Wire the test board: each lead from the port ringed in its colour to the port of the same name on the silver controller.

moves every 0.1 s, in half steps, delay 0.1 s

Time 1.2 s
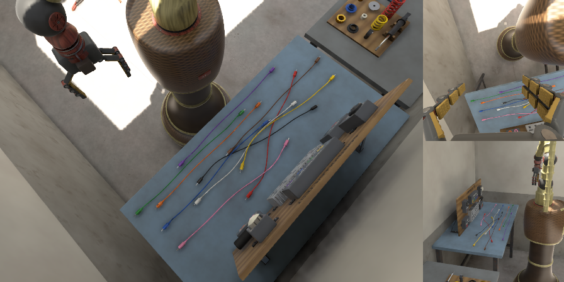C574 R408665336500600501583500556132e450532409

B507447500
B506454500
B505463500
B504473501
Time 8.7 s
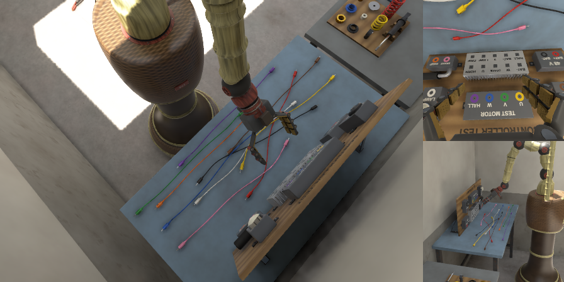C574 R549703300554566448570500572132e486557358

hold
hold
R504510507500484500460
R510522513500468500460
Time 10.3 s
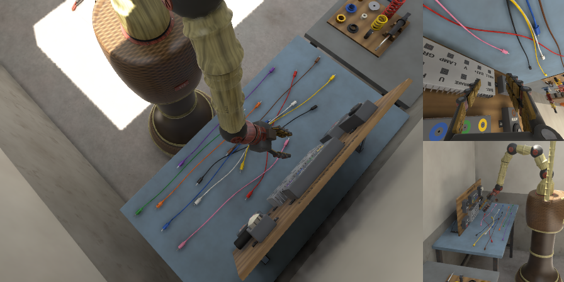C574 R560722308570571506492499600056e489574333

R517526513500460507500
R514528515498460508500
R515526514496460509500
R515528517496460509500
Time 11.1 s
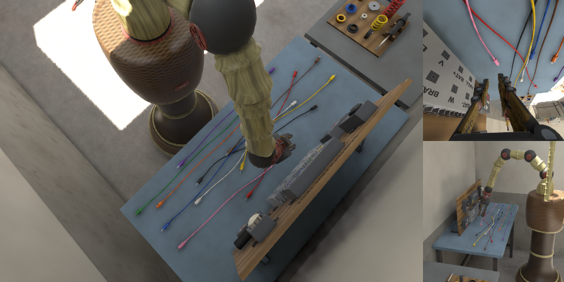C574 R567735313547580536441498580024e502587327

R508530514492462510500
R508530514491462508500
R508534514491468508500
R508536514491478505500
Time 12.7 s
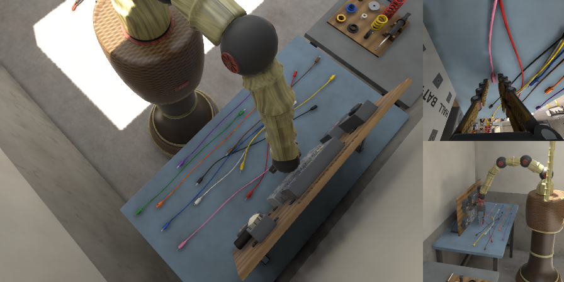C574 R569754318526586543417498556024e512603327

R498510501
hold
hold
R497498499
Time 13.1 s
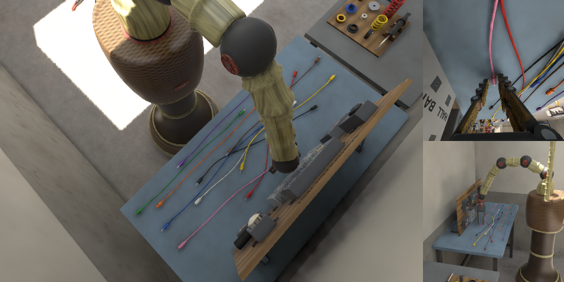C574 R569754317526586543417498556024e512604327

R496492498497500499476
R496494498
R496500500499500498500
hold
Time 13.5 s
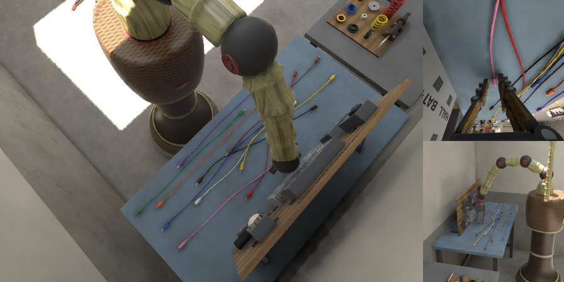C574 R570754317526587542417498556023e512603327

hold
hold
R500500500
hold
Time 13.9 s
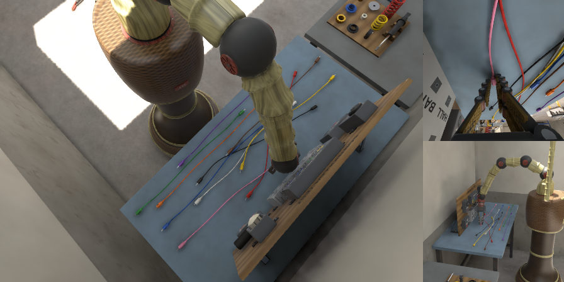C574 R569755317527587542417498556012e512604327

R497496499500502500500
R495482499500506500500
R489464497500514500500
R486454499500524500500
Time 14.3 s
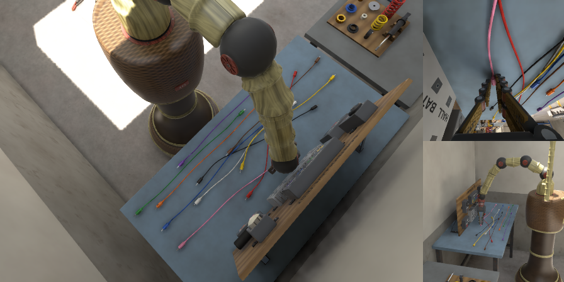C574 R569753317528587542419498558012e510600327

R484456500500534500500
R486460499500540500500
R485462495500540500500
R485464495502540499500
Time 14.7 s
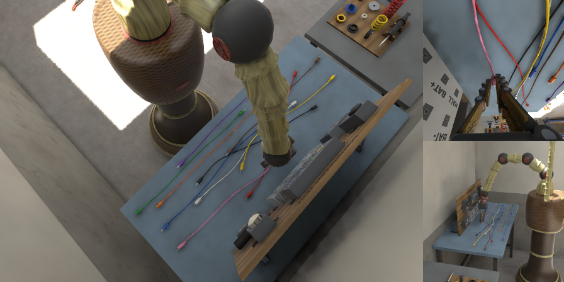C574 R566745316537587533435498576012e506590329

R482466494503540501500
R482466494501540502500
R480464494500540500500
R480466494500540500500
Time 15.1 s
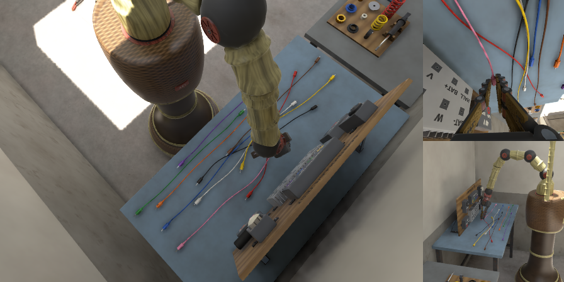C574 R564739315544587523459497591012e502581332

R479466492500542500500
R478468490500540500500
R478470490500540500500
R478470490500540500500
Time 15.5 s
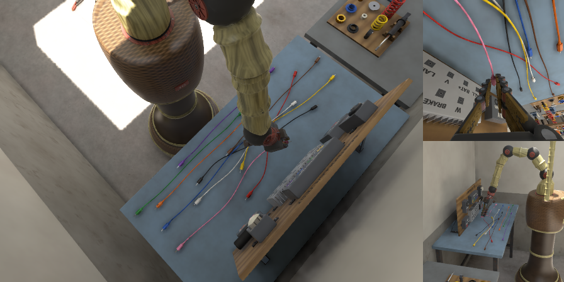C574 R560733313549586509486498599012e497574337

R478470490500542500500
R477470488500540500500
R478470487500540500500
R481472484500540500500
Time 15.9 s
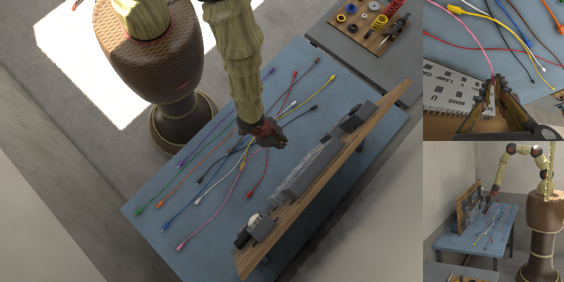C574 R556728311550586497511497599012e494570342

R481474481500542500500
R485476476500542500500
R489480474500540500500
R496488470500540500500
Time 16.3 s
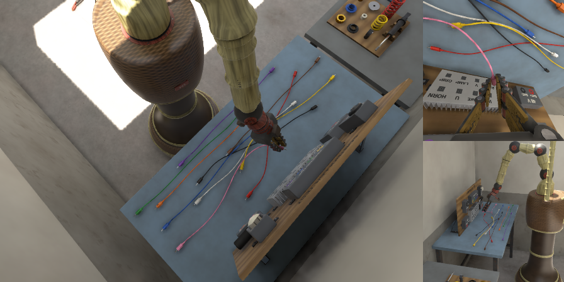C574 R553723306547586481542497591012e490566350

R502494468500540500500
R507500473500534500500
R509502480500528500500
R510504485499524498500
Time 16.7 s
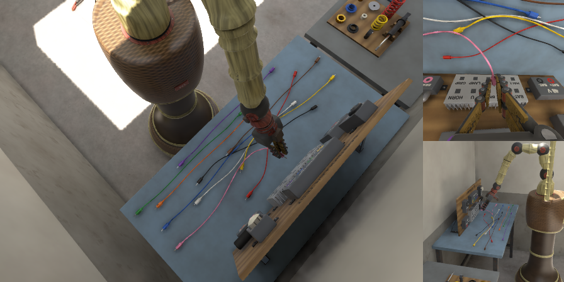C574 R554722300541587471563497577012e488571356

R512508481499520498500
R517514471500514500500
R519514470500508500500
R511508479e500536500
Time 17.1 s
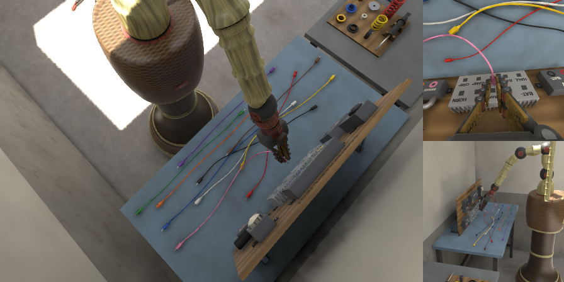C574 R558725296537587466572496569012e483583362

Re502514499
Re505502497
Re505504497
Re507504496
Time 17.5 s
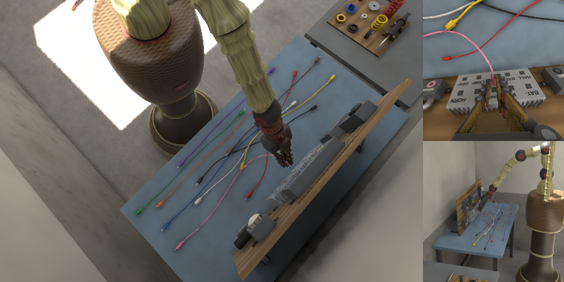C574 R559726294537586466573496568012e483584362

Re509504495
hold
hold
R503496493498502497500
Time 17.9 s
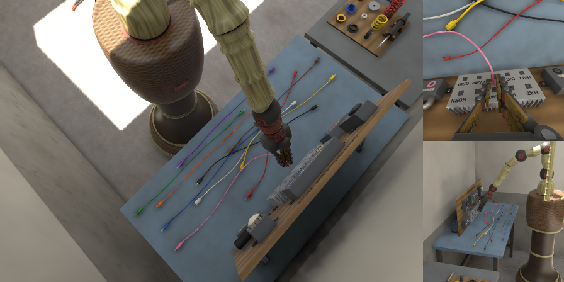C574 R559726294536587466573496568012e483584362

R508494486497504495500
R511494484
R511494487
R510496489
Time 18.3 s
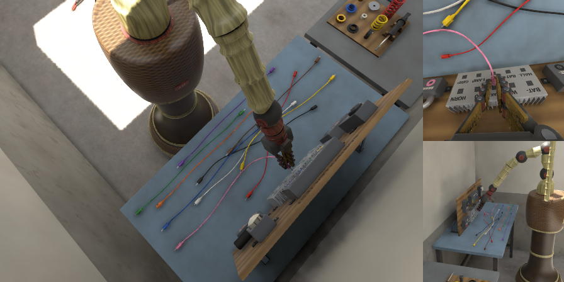C574 R561726291538585464574496567012e483587362

R506494491
hold
hold
hold
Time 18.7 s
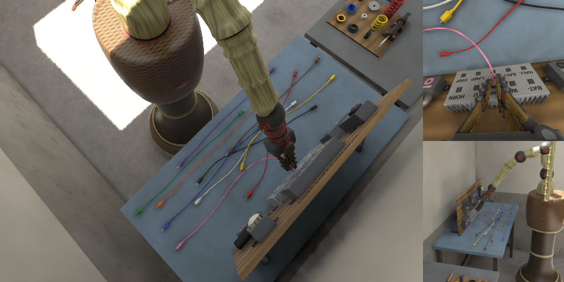C574 R562726290537586464574496567012e484587361

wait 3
R501494495495500496500
R501492495493500492500e489520509
R503492501494500490500
R510492508497498488500
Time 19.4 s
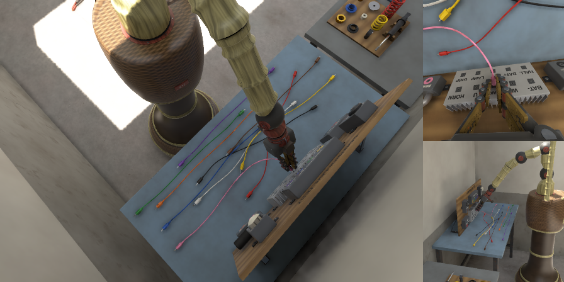C574 R562726290539584462574496567012e482589363

R510492505495498489500
R501490497491500494500
R496490493490502495500
R493494497489504493500
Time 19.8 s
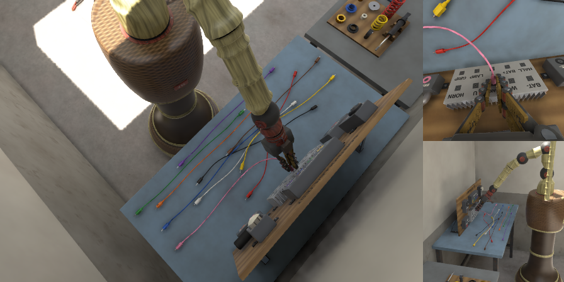C574 R562725290544581461573493568012e480590364

R496494498488504491500
R500492496482504483500
R499490494476504472500
R500488493473504467500
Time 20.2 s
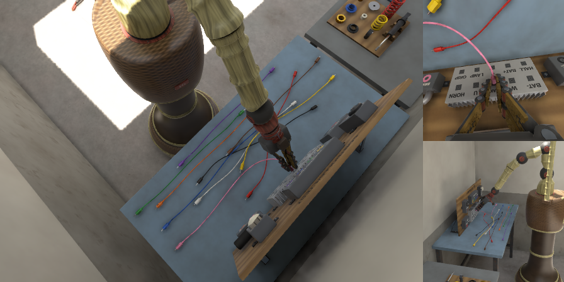C574 R562726290551572452574493567011e481591364

R504490491476504468500
R505494490479504473500
R507496489484504477500
R507496489489504486500
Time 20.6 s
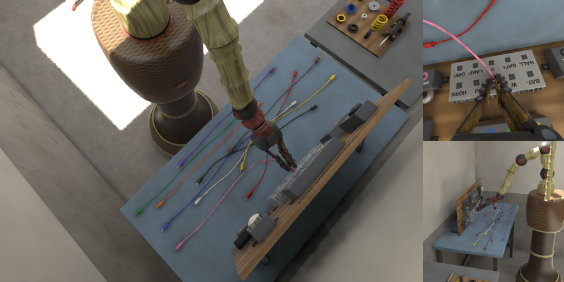C574 R562726290562553442573488567011e483597362

R505496490
R503496493
R500496496
R497496499
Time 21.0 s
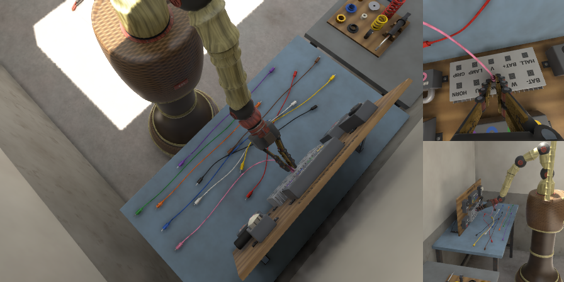C574 R562726290563549440573487567011e484598361

R494498501
hold
hold
R496498500500500500510
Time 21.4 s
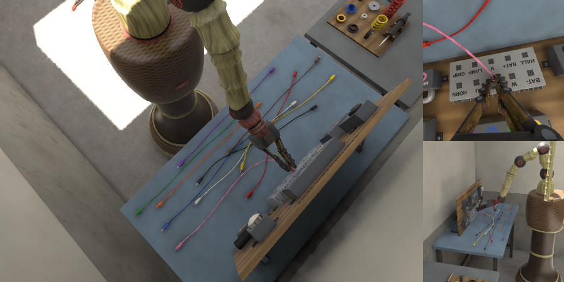C574 R562726290564548440573487567011e484598361

R496498500498500501507
R494500501494496506500
R493502504488492512500
R494504509487490513500
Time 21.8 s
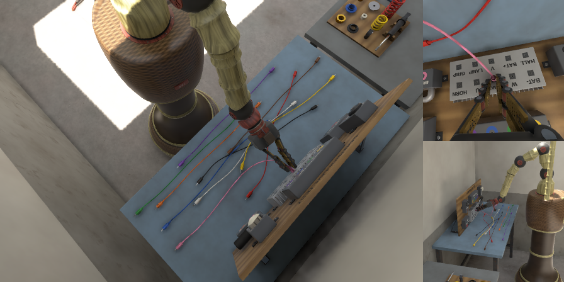C574 R561727290564548439572491569019e484598361

R495502508487492510500
R496498505492496507500
R497496502497498502500
hold
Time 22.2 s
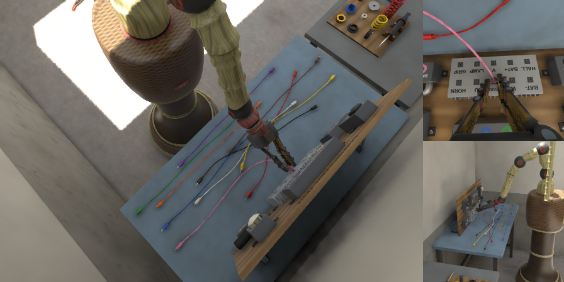C574 R561728291563548439569500572018e484598361

R496498500500500500482
hold
R498496501
hold
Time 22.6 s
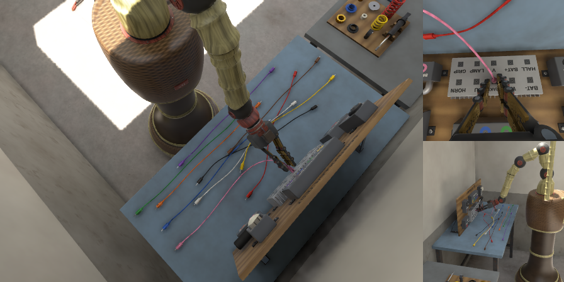C574 R561728291563548439569501572018e484598361

hold
hold
hold
hold
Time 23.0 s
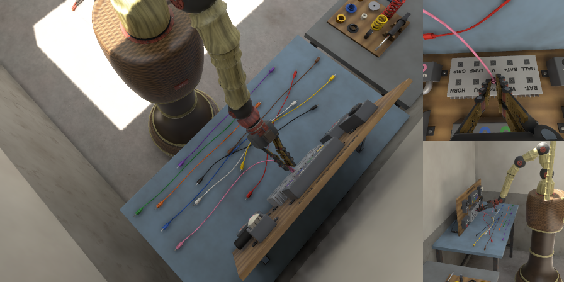C574 R561728291563548439569501572012e485598361

hold
hold
R497496499
R501490495
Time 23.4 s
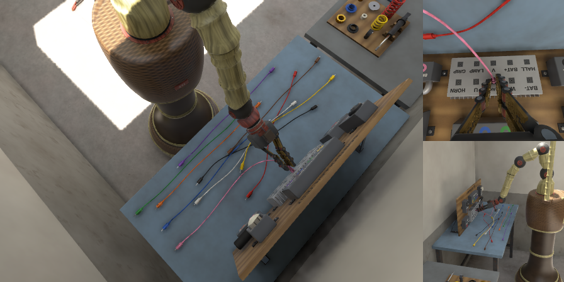C574 R561728291563548439569500572012e485598361

R509486488
R515480482
R520478479
R523480477
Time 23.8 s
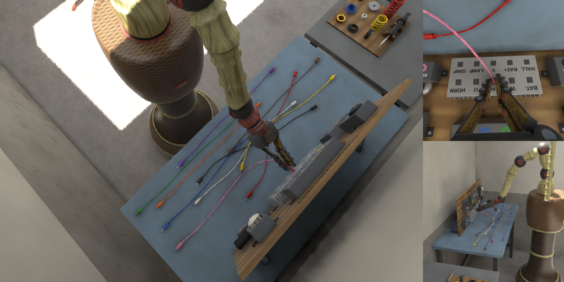C574 R561727291563550440569500573012e485597361

R522484475
R522486475
R520488476
R516490481
